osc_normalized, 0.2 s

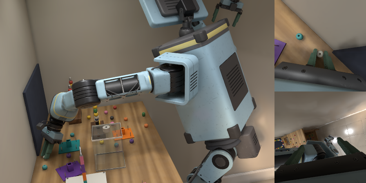R 31 -380 483, 35 0 -94, -77 -57 -28, 110. L 562 515 18, 14 49 -86, 96 -27 0, 22. Base. Camera -442 1252 765, 51 -78 -37, -85 -52 -6

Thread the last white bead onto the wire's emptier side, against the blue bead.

[0.000, 0.000, 0.000, 0.000, 0.000, 0.000, -1.00, 0.002, -0.034, 0.132, 0.000, -0.001, -0.083, 0.99, 0.000, 0.000, 0.000]
